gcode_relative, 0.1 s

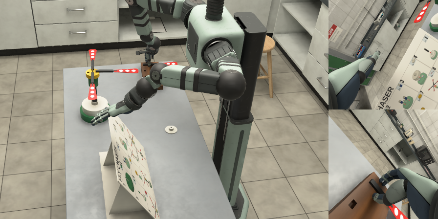R 209 -522 40, -1 0 -100, -3 -100 0, 30, tips 13 18 104, 20 61 105, 5 61 105, -8 34 56. L 470 313 320, 1 0 -100, -96 27 0, 25, tips 47 -87 62, 23 -120 82, 3 -129 85, -15 -122 82. Base. Camera 588 1469 1292, -19 -77 -61, -98 20 4

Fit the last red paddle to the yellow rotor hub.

T1 G91 G1 X0.0 Y0.0 Z0.0 A0.0 B0.0 C0.0 S22.2
T2 G91 G1 X0.0 Y0.0 Z0.0 A0.0 B0.0 C0.0 S24.5
